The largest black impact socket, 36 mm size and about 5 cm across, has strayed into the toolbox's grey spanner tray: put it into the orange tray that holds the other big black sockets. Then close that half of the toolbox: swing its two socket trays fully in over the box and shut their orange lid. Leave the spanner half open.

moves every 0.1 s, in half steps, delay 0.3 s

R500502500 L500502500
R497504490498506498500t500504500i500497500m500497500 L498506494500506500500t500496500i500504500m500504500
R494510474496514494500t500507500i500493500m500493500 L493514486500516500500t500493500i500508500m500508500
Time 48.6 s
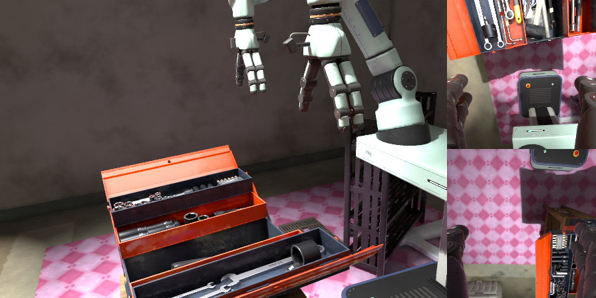C518 R516547560500600500528500404152t500408677i515590678m485590678e599472591 L549547442500600500472500596152t500592677i515409678m485409678e638472438

R489514461495518490500t500510500i500490500m500490500 L486526477500528500500t500490500i500510500m500510500
R489516455493522488500t500510500i500490500m500490500 L482534469500540500500t500490500i500510500m500510500
R486518451491526489500t500509499i500490499m500490499 L481538463500546500500t500491500i500510500m500510500
R486520443491532487500t500507499i500490499m500490499 L479540461500550500500t500493500i500510500m500510500
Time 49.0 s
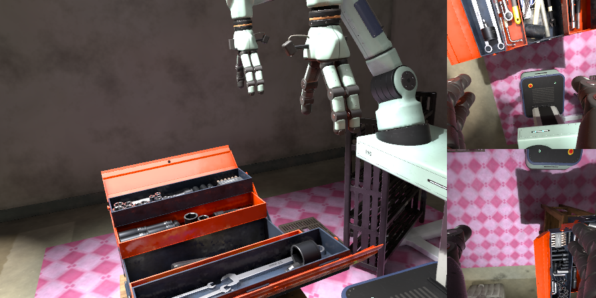C518 R515548556504600497520497402145t500416677i515583679m485583679e595474588 L548549439500600500483500599144t500585677i515418678m485418678e636473437

R483522435489534485500t500506500i500490500m500490500 L479540461500550500500t500494500i500510500m500510500
R483524431489534483500t500506500i500490500m500490500 L479542461500550500500t500494500i500511500m500511500
R483524433489534483500t500507500i500495500m500494500 L479540461500548500500t500493500i500511500m500511500
R483522435489536485500t500508500i500495500m500495500 L479540461502548500500t500493500i500511500m500511500
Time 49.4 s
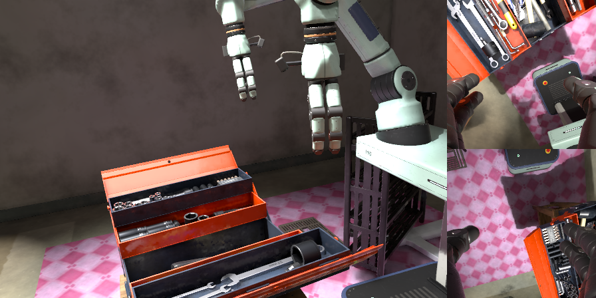C518 R512552545511599491500491400123t500425676i515571678m485571678e589477584 L544556432500600500515500599124t500575677i515429678m485429678e632476435

R483522435487536485500i500499500m500499500 L479540461502548500500t500492500i500511500m500511500
R483522435487536485500t500503501i500493500m500493500 L479540461500550502500t500492500i500510500m500510500
R483524435489534485500t500497500i500498500m500498500 L479542461500550502500t500491500i500504500m500504500
R485522433489534485500t500501500 L479544461500548500500t500491500i500503500m500503500
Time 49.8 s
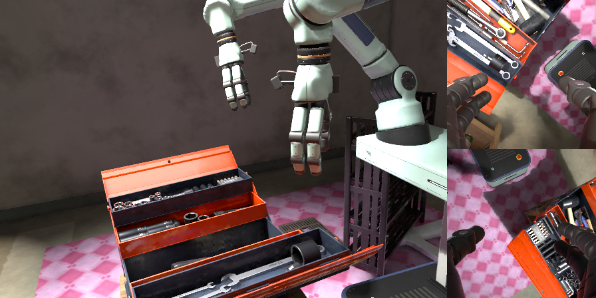C518 R509556529520595478470484406106t500435677i515563678m485563678e578485575 L539566423501600501553499585099t500566677i515444678m485444678e625482429

R485522433487536485500i500499500m500499500 L479548461500548500500t500491500i500502500m500502500
R483522435487536485500t500511500i500492500m500492500 L479552463500548500500t500500499i500504500m500504500
R483524435487536485500t500502500i500501500m500501500 L484556469500542502500t500491499i500511499m500511499
R483524433489536485500t500501500i500502500 L486560475500532502500t500498500i500500499m500500499
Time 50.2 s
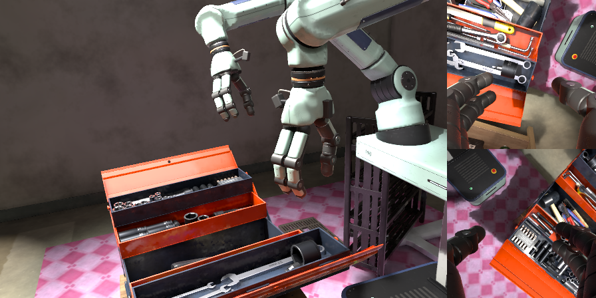C518 R506560516524591467448483416103t500434677i515560678m485560678e573489571 L535573416501600501577498564084t500556677i515449678m485449678e621486426

R485522435489536485500t500497500i500504500 L493556484500518500500t500495500i500501500m500501500
R487522435487536485500m500502500 L498546496t500501500i500495500m500495500
R485522435487536485500 L500530500
R485522435487536485500 L500514500
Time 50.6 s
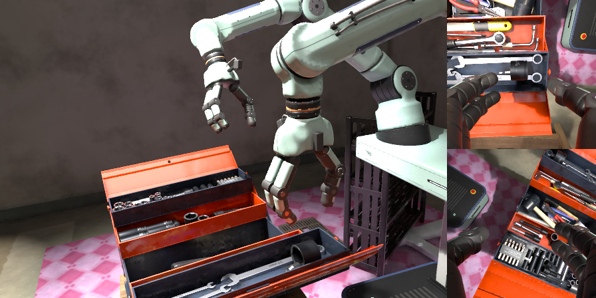C518 R502565499524584452424486437099t500438677i515560678m485560678e567496566 L532587409502600501592498539074t500550677i515454678m485454678e615494421

R485522433487536485500
R485524435489536485500
R487520441489532487500
R490516451491526491500
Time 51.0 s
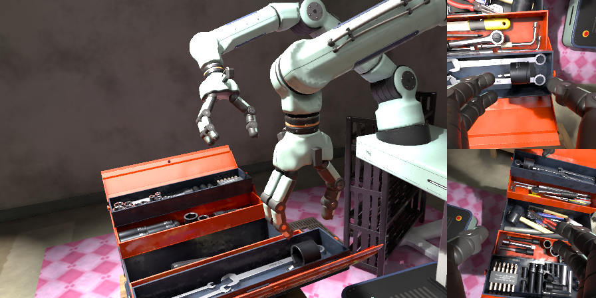C518 R499569485519577439409492460100t500438677i515560678m485561678e565499562 L531590409501600501592498539077t500551677i515451678m485451678e615495420

R493514458493522492500
R493514464493522492500e505498484
R494510474494516494500
hold
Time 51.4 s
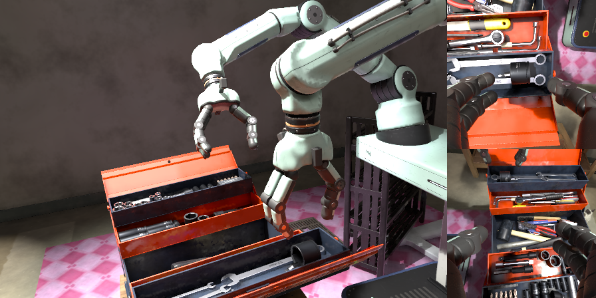C518 R497572475514573433403498478100t500438677i515560678m485561678e564500559 L531590409501600501592498539077t500551677i515451678m485451678e615495420

hold
hold
hold
hold
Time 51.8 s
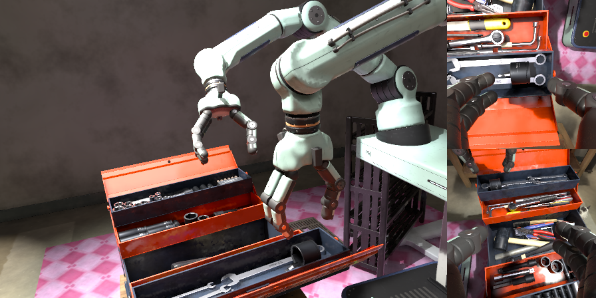C518 R495574470510570429401501487100t500438677i515560678m485561678e565501557 L531590409501600501592498539077t500551677i515451678m485451678e615495420

hold
R502504500 L500504500
hold
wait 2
L502520500500500502500t500498500i500502500m500502500
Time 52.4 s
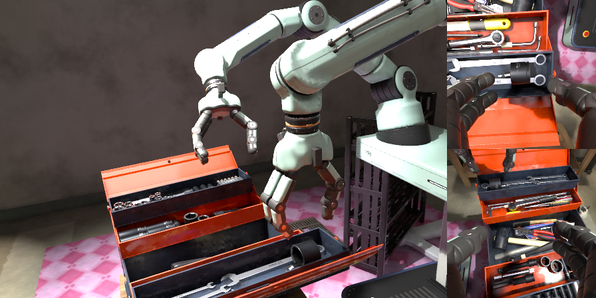C518 R496574470510570429401501487100t500438677i515560678m485561678e565500557 L531590409501600501592498539077t500551677i515451678m485451678e615495420

L502538500t500494500i500506500m500506500
L502550500498498502500t500491500i500509500m500509500
L502552498t500489500i500511500m500511500
L502548498t500489500i500511500m500511500e493516486
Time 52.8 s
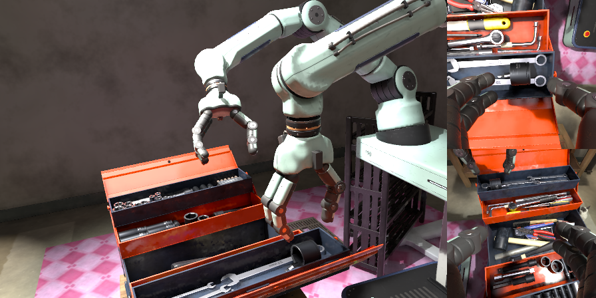C518 R496574470510570429401501486100t500438677i515560678m485561678e565500557 L532594409501600501592499539073t500549677i515453678m485453678e614496420

L502538498t500489500i500512500m500512500
L500522500t500489500i500512500m500512500
R500502500 Lt500499500i500500501m500500501
L500502502t500496498i500502499m500502499
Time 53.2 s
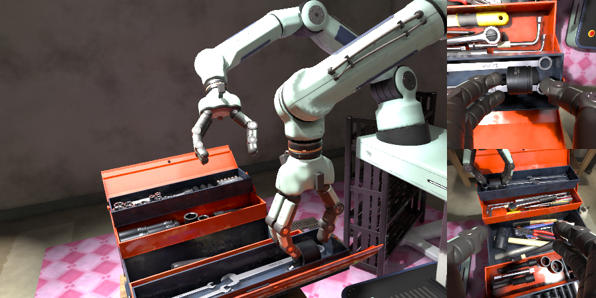C518 R496574470510570429401501487100t500438677i515560678m485561678e565500557 L532604409500600500592500540047t500535677i515466678m485466678e613499418

Lt500487495i500509497m500509497
Lt500474491i500520494m500520494
Lm500520495
hold
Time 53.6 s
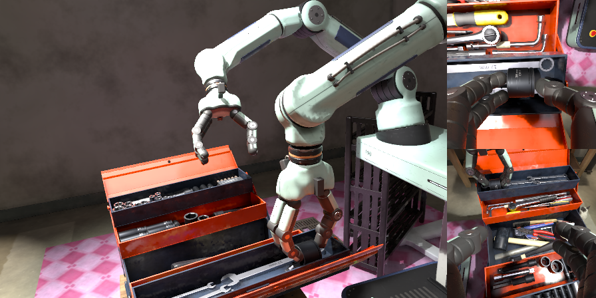C518 R496574470510570429401501487100t500438677i515560678m485561678e565500557 L532605409500600500592500540036t500529675i515471677m485470678e612499417

Li500518495m500519494
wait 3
Rt500505500i500496500m500497500 L500484500
Rt500508500i500493500m500493500 L500462500500502500500
Rt500511500i500490500m500490500 L494436506500508504500
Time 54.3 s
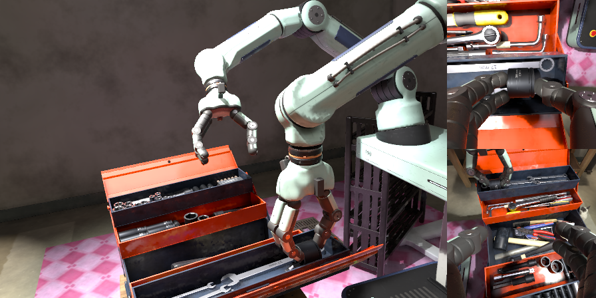C518 R496574470510570429401501487100t500438677i515560678m485561678e565500557 L532605409500600500592500540034t500528675i515472677m485471678e613499417

Rt500509500i500489500m500489500 L489420517503516510500
Ri500489500m500489500 L478430534505534518500
Rt500505500i500489500m500488500 L469454546508552525500
Rt500507500i500495500m500495500 L466476553510560529500
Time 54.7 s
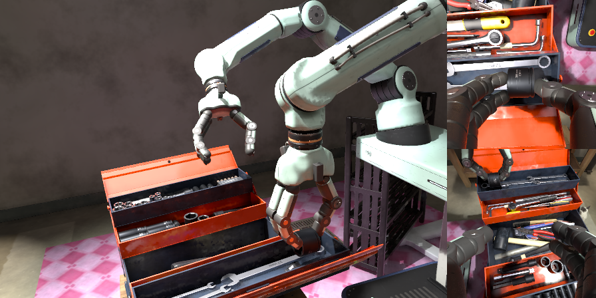C518 R496574470510570429401501486080t500448677i515551678m485551678e565500557 L530593410497600501594503535034t500528675i515472678m485471678e616495419

Rt500505500i500495500m500495500 L464484553510560531500
Rt500505500m500496500 L462490553511560533500
Rt500501500i500499500m500499500 L462494553511560533500
Rt500507498i500495499m500495499 L462496553510560531500
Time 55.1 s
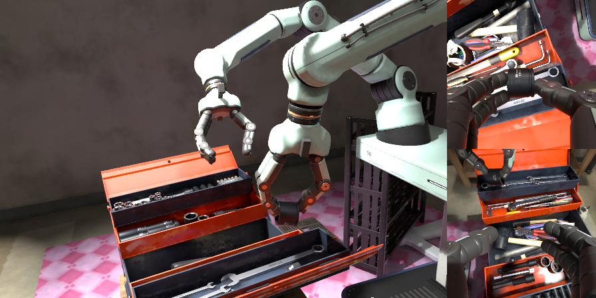C518 R496574470510570429401501486064t500455677i515542678m485542678e565500557 L523586421479597512598522496034t500528675i515472678m485471678e622492416

Rt500502500i500499500m500499500 L462498553510560531500e494546452
Rt500503500i500498500m500498500 L460500551511560533500
Rt500500501i500501500m500501500 L460500551511560533500
L458500551511560533500
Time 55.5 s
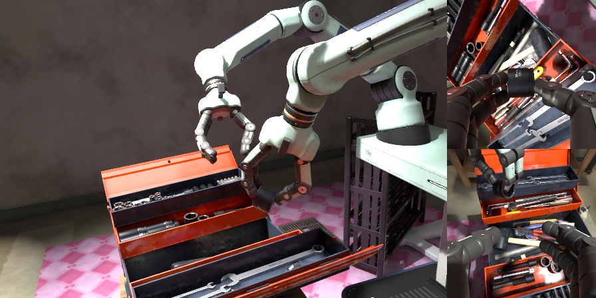C518 R496574470510570429401501487055t500460676i515538678m485538678e565500557 L514584433467589530579544458034t500528675i515472678m485471678e623498408

L458500551512558531500
L461500547510556529500
R500504498 L465500543510550527500
R501510492 L475500534508538521500
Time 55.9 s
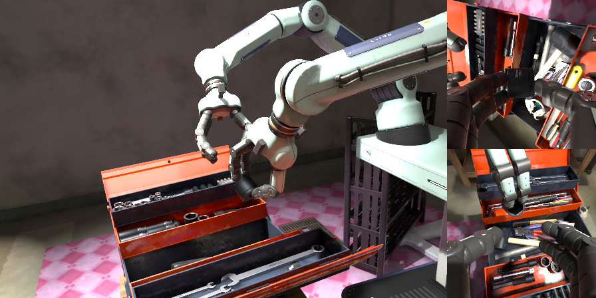C518 R496574470510570429401501487056t500460677i515538678m485539678e565500557 L505584444465578551542562434034t500528675i515472678m485471678e616513400

R503520482 L484500523505524514500
R506526473 L493498511503512508500
R506528473 L498500502
R504528476
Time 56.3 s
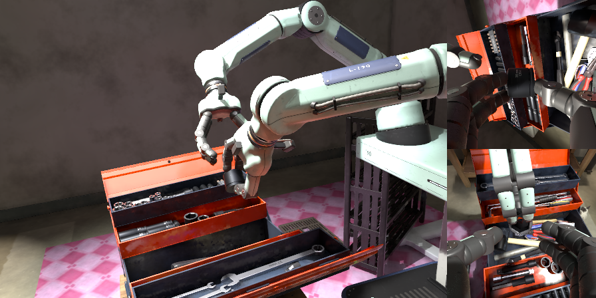C518 R496575469510570429401501487056t500460677i515539678m485539678e565501557 L500584452471571564514569429034t500528675i515472678m485471678e609524400

R504526478
R504522480
R503516484
R501510490
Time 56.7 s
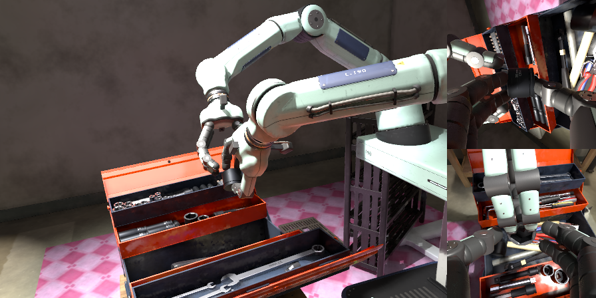C518 R497582463510570429401501486056t500460677i515539678m485539678e563504553 L499584452471570565510570429034t500528675i515472678m485471678e607526400

hold
hold
hold
R500502500t500504499i500497500m500497500
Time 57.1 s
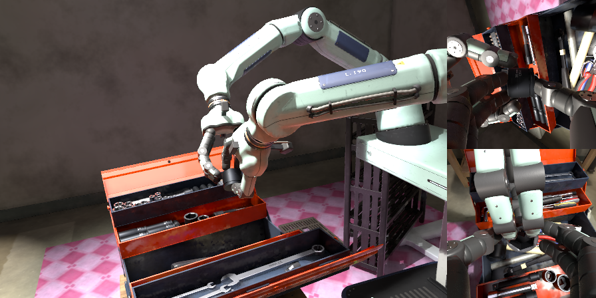C518 R497584460510570429401501486056t500460677i515539678m485539678e563506551 L499584452471570565510570429034t500528675i515472678m485471678e608526400

R500504498t500508499i500494500m500493500
Rt500511500i500490500m500490500
R502502500t500506500i500489500m500489500
Rt500503499i500499500m500499500
Rt500513495i500494497m500493497
Rt500523491i500487495m500486495
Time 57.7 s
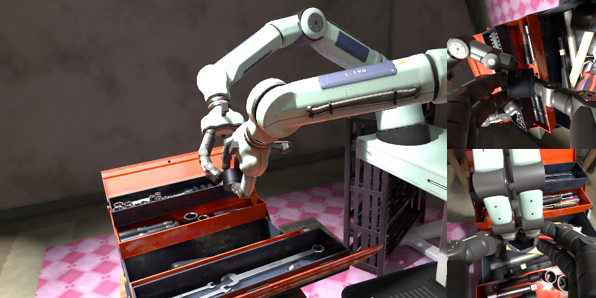C518 R497584460510570429401501486043t500467677i515532678m485532678e563506551 L499584452471570565510570429034t500528676i515472678m485471678e608526400

Rt500523492i500485495m500484495
Rt500524492i500482496m500481495
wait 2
Rt500524492i500483495 L500502502t500488496i500509497m500509497
R498500504 L500502504t500499500i500501500m500501500
R498500504 L500502504t500501500i500499500m500499500
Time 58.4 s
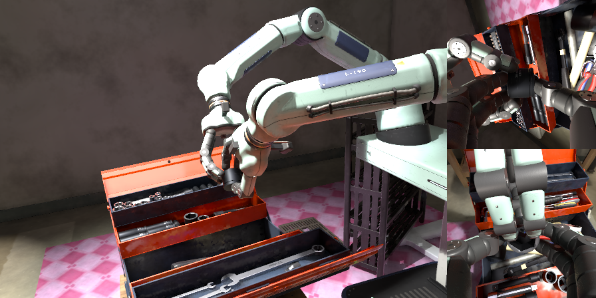C518 R497584460510570429401501487039t500469676i515530678m485531677e563506551 L499584452471570565510570429034t500528676i515472678m485471678e607526400

R498500504
L500502502t500500499i500499500m500499500
R500500502 L500502504i500499500m500499500
R500500504 Lt500504500i500496500m500496500
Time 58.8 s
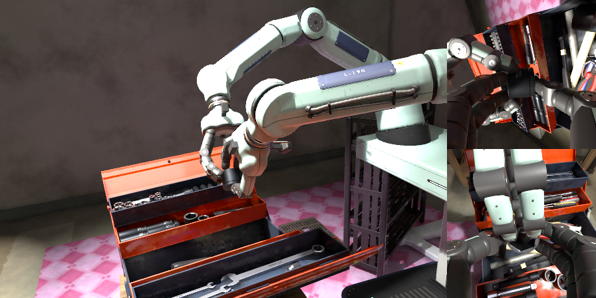C518 R497584461510570429401501486039t500469676i515530678m485531678e563506551 L499584453471570565510570430038t500531676i515470678m485470678e607526401

R498500504502500500500 L500498502t500504500
R494500506508498503500 L505490490
R491502511517494509500 L510478475i500498500
R487504519527488514500 L521460456t500501501
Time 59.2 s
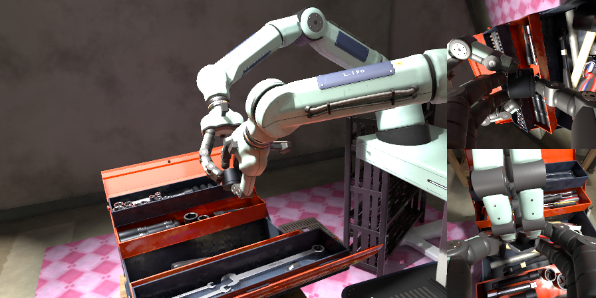C518 R497584462510570430401501487039t500469676i515530678m485531678e563506551 L499583454471570565510570430044t500533676i515467678m485467678e607526401

R484506525535486517500 L530448442t500501501
R480508528542484519500 L545448428t500501501m500499500
R480510526542484521500 L558454421
R480510526542484521500 L572462416
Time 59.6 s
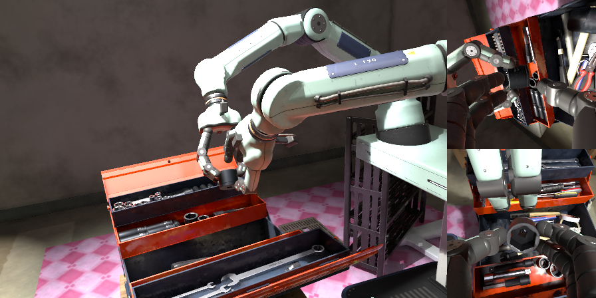C518 R494586466508583444402495479039t500469676i515530678m485531678e564506545 L503576445471570565510570429047t500536676i515465678m485466678e612522398

R480512528544484521500 L580466414
R480518530544484521500 L587472409e578476464
R480526528542484521500 L591476409e578480468
R480538526533486518500 L584480419e570482477
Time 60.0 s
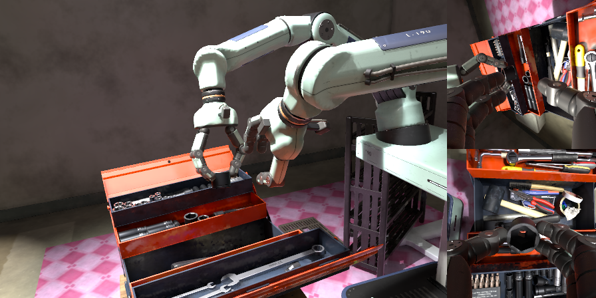C518 R489588472499596472407489465039t500469676i515530678m485531678e567510533 L517566428470570565510570429048t500536677i515465678m485465678e626515392

R481548519525490512500 L571482432e555484486
R483548515515496507500 L553488452e537490491
R490538507506498504500 L534494469
R496520504 L517498485
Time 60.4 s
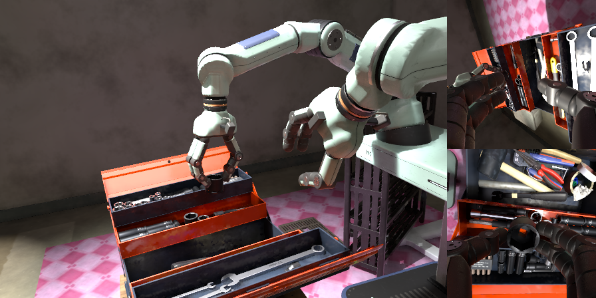C518 R485596478489599496412488453039t500469676i515530678m485531678e568516525 L535561410470570565510570429048t500536677i515465678m485465678e642510386

hold
R500500500
hold
hold
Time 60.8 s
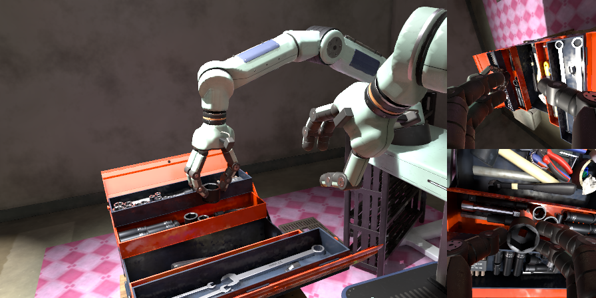C518 R483601479488599498413488452039t500469676i515530678m485531678e568519524 L539560406471570565510570430048t500536677i515465678m485465678e645510386

hold
R500498500
R500496500
hold
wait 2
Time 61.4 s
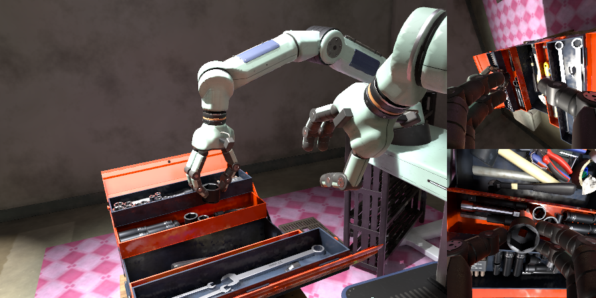C518 R483601479488599498413488452039t500469676i515530678m485531678e568519524 L539560406471570565510570430048t500536677i515465678m485465678e645510386

R500514500
R498530500
R496544500
R492544501
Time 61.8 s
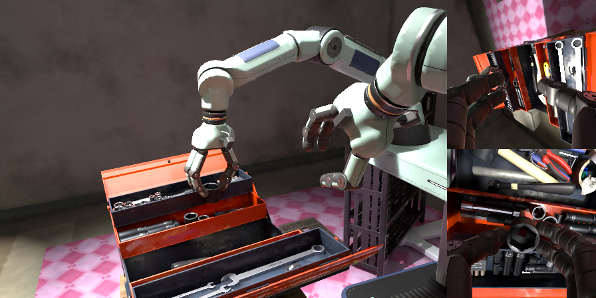C518 R483602479488599498413488452039t500469676i515530678m485531678e568519523 L539560406471570565510570429048t500536677i515465678m485465678e645510386

R488530501
R482514499
R480502498
R482504497
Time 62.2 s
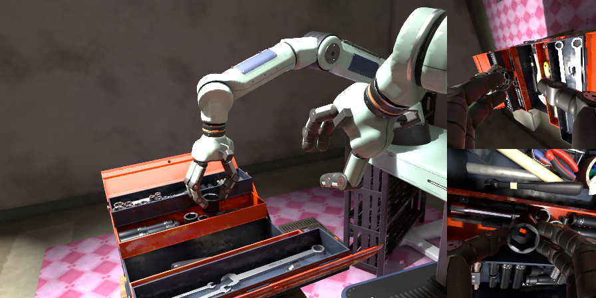C518 R481610479488599499413489452039t500469676i515530678m485531678e566524523 L539560406471570565510570429048t500536677i515465678m485465678e645510386

R484504499496500504500
R490510499495500508500
R498510500493500515500
R504512502493500517500
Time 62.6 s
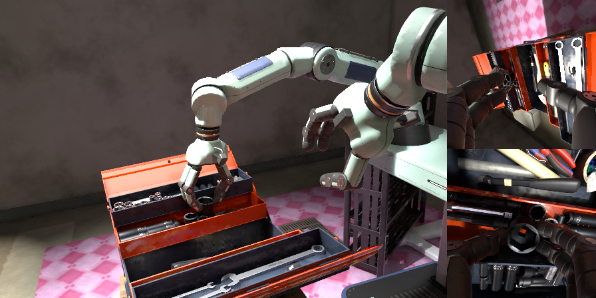C518 R478611478488599498413488452039t500469676i515530678m485531678e563530523 L539560406471570565510570429048t500536677i515465678m485465678e645510386

R506510504491500515500
R506510504493498513500
hold
R504500500
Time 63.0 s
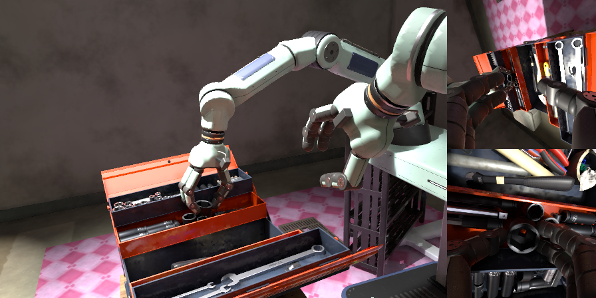C518 R477614478477597493415476454039t500469676i515530678m485531678e567519525 L539560406471570565510570430048t500536677i515465678m485465678e645510386

hold
hold
Rt500517495i500487496m500485496
Rt500506499i500495499m500495499
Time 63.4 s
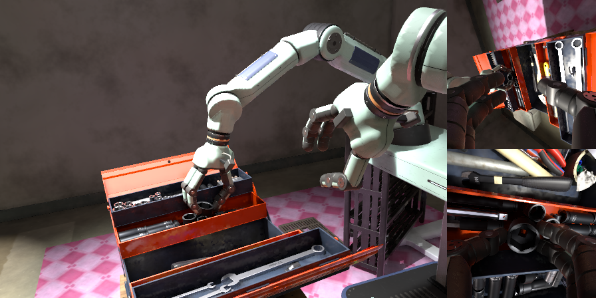C518 R477615479474596491416473453039t500469676i515530678m485531678e568516525 L539560406471570565510570429048t500536677i515465678m485465678e645510386

Rt500499500i500501500m500501500
hold
Rt500500499i500501500m500501500
Rt500499500i500503500m500502500
Rt500497500i500504500m500503500
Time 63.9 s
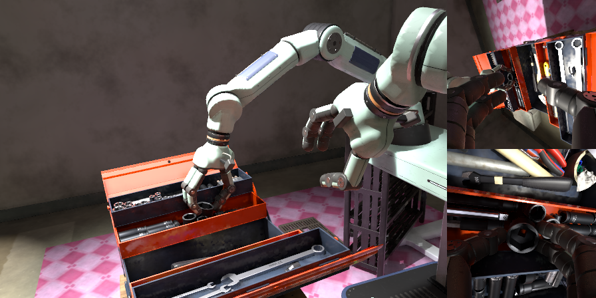C518 R478614478474596491416473453042t500467676i515531678m485532678e568516525 L539560406471570565510570429048t500536677i515465678m485465678e645510386

Rt500497501
R500500502
R500492502
R502480502t500499500
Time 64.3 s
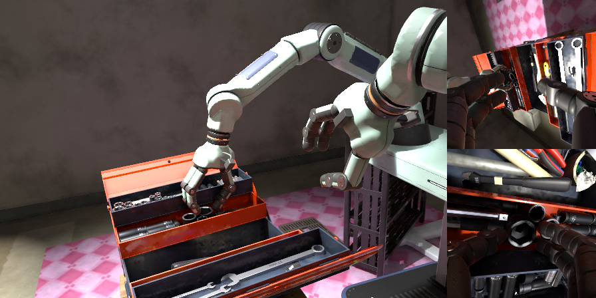C518 R478614478474596491416473453047t500465676i515534678m485534678e568516525 L539560406471570565510570429048t500536677i515465678m485465678e645510386

R508464499
R512450499
R514434499504490504500
R510428501511478509500
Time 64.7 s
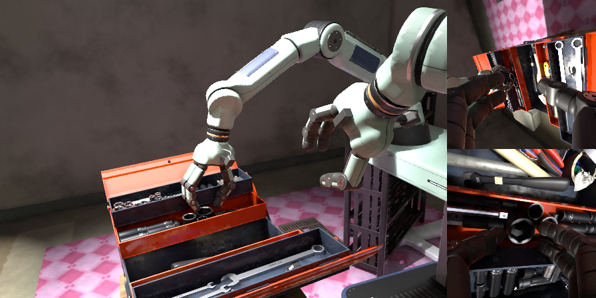C518 R478611479474596491416473453049t500464677i515535678m485535678e569515526 L539560406471570565510570429048t500536677i515465678m485465678e645510386

R500440500517466513500
R492462501521462514500
R490480501517468511500
R494488500511478507500
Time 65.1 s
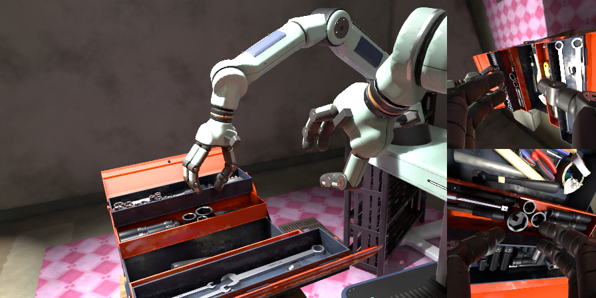C518 R480596479470595493425472440049t500463676i515535678m485535678e574506527 L539560406471570565510570430048t500536677i515465678m485465678e645510386

R496494500
R498500500502496502500
hold
hold
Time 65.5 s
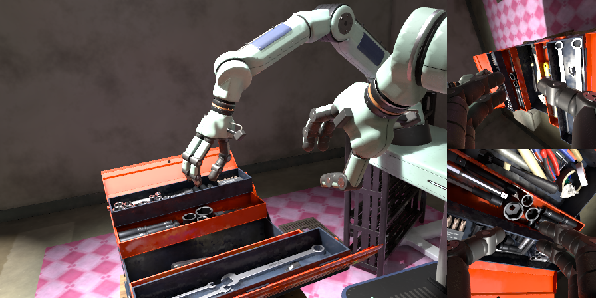C518 R478592479465594495439473426049t500463676i515535678m485535678e576504527 L539560406471570565510570429048t500536677i515465678m485465678e645510386

hold
hold
R500504500
hold
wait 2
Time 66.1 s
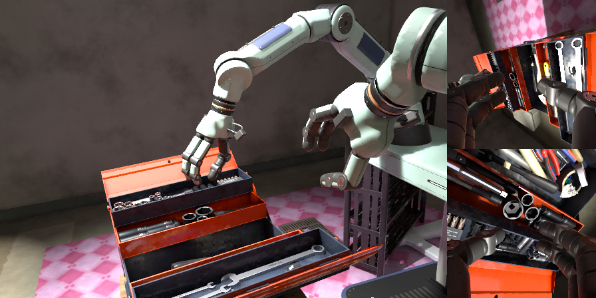C518 R478592479465593496439474425049t500463676i515535678m485535678e576504527 L539560406471570565510570429048t500536677i515465678m485465678e645510386

R496504502502492500500t500503500i500497500m500497500
R494506502506482502500t500507500i500494500m500493500
R490508505512470501500t500510500i500491500m500490500
R488510505516458501500t500511500i500489500m500489500
R484512507520446502500t500511500i500489500m500489500
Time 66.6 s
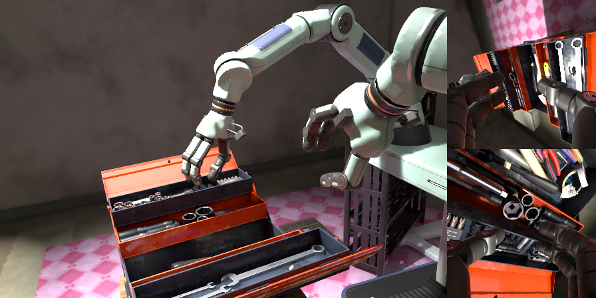C518 R478593479465593495442474422046t500465676i515533678m485534678e575505527 L539560406471570565510570429048t500536677i515465678m485465678e645510386

R483512507522440502500t500503500i500498500m500498500e484512507
R483512507524438502500t500510497i500493498m500492498e484514507
R483512507524438502500t500502500i500498500m500498500e481518511
R483514507522438502500t500501500i500499500m500499500
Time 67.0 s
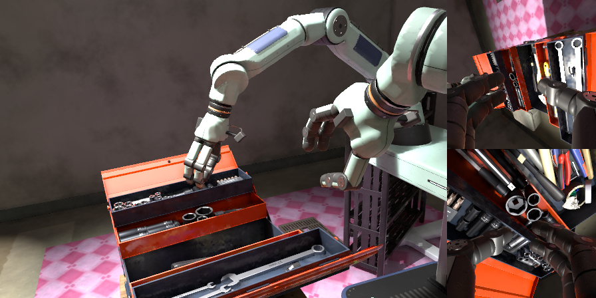C518 R475594480465593496466483407024t500477677i515523678m485522678e572507529 L539560406471570565510570429048t500536677i515465678m485465678e645510386

R483516509520442502500t500508497i500494498m500494498
R486520507518452503500t500500501i500500501m500500501
R490526503514464503500t500500501i500500501m500500501
R494532502508480501500t500504499i500496499m500496499
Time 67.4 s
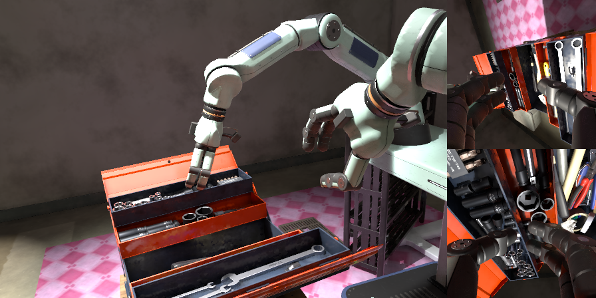C518 R471597482465594496517502401015t500481676i515519677m485519677e567511532 L539560406471570565510570429048t500536677i515465678m485465678e645510386

R498536500t500497501i500500501m500500501
R500536500i500500501m500501501
R500530500i500502501m500503501
R500518500
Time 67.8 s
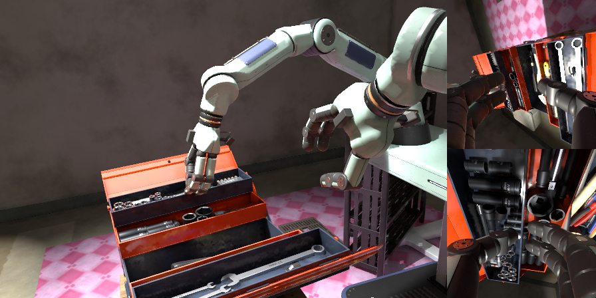C518 R469603483465594496538511408007t500486675i515516677m485515677e565515532 L539560406471570565510570429048t500536677i515465678m485465678e645510386

hold
hold
hold
Rt500504500i500497500m500496500
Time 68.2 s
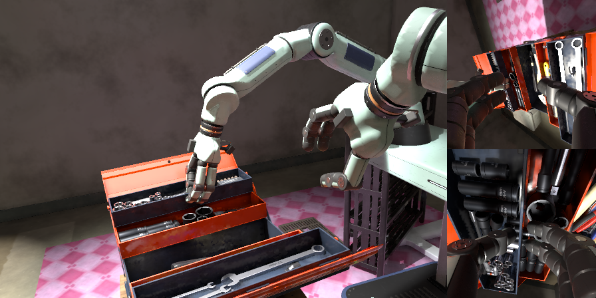C518 R469607482465594496538511408014t500481677i515517678m485517678e564516532 L539560406471570565510570429048t500536677i515465678m485465678e645510386

Rt500505500i500495500m500495500
Rt500505500m500495500
Rt500505500i500495500m500495500
Rt500505500i500495500m500495500
Rt500500499i500495500m500495500
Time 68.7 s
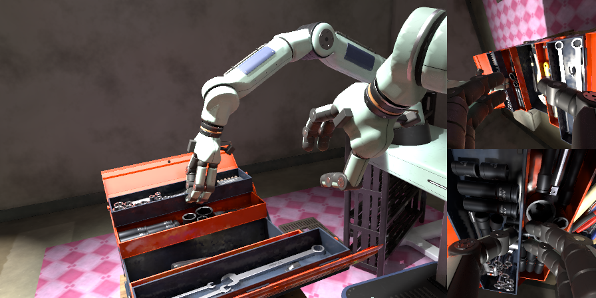C518 R469607482465594496538511408006t500485677i515514678m485513678e564516532 L539560406471570565510570429048t500536677i515465678m485465678e645510386

R504502494t500504498i500497499m500497499
R507502483t500514493i500491495m500491495
R510498475t500524488i500486492m500485492
R515496465t500527486i500485493m500485492
